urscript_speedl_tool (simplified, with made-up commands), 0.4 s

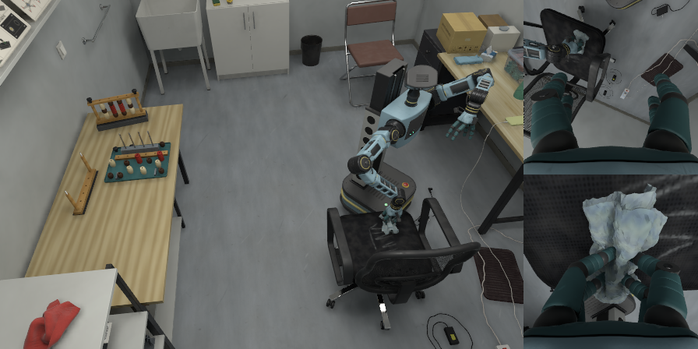R 651 1776 1232, 0 100 0, -100 0 -4, 6, tips 21 2 129, 19 25 130, -19 15 128, -19 -8 126. L 958 1318 1430, -20 94 -27, 89 29 34, 112, tips 19 66 131, 19 -66 131, -19 -66 131, -19 66 131. Base. Camera 2262, -4 74 68, 100 5 0

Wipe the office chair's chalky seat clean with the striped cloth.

right: speedl(in_tool([0.179, 0.015, 0.001, 0.00, 0.00, 0.00]), a=5)
right: rq_move(255)
right: set_thumb([0.000, 0.000, 0.000])
right: set_index([0.000, 0.000, 0.000])
right: set_middle([0.000, 0.000, 0.000])
right: set_ring([0.000, 0.000, 0.000])
left: speedl(in_tool([0.001, 0.000, -0.001, 0.00, 0.00, 0.00]), a=5)
left: rq_move(0)
left: set_thumb([0.000, 0.000, 0.000])
left: set_index([0.000, 0.000, 0.000])
left: set_middle([0.000, 0.000, 0.000])
left: set_ring([0.000, 0.000, 0.000])
set_base([0.000, 0.000, 0.000])
